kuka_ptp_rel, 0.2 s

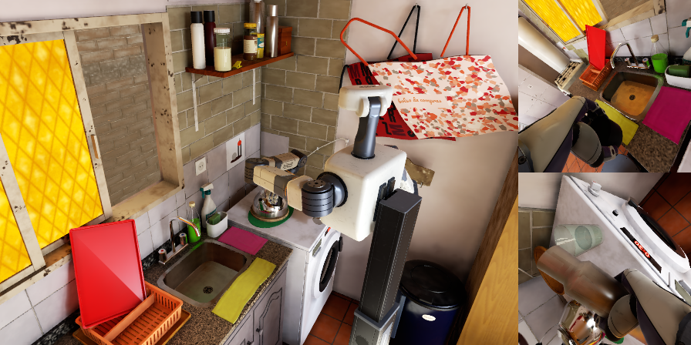R joints -13 46 -22 82 130 10 75, 491 -429 98, 97 24 3, 10 -32 -94, 14, tips 16 23 121, 20 57 123, 7 47 123, -12 53 120, -27 73 109. L joints 82 -7 -100 78 74 -115 163, 481 -50 315, 0 0 -100, -21 -98 0, 46, tips 15 -15 124, 20 -75 125, 3 -76 125, -12 -68 121, -28 -83 110. Torso joints 940. Base. Camera -470 1045 1211, 62 -64 -46, -71 -70 1

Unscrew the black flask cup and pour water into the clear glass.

R: PTP_REL {A1 -0.06, A2 -0.07, A3 0.16, A4 0.03, A5 0.32, A6 -0.07, A7 -0.41}
R: GRIP(0.5)
L: GRIP(30.7)
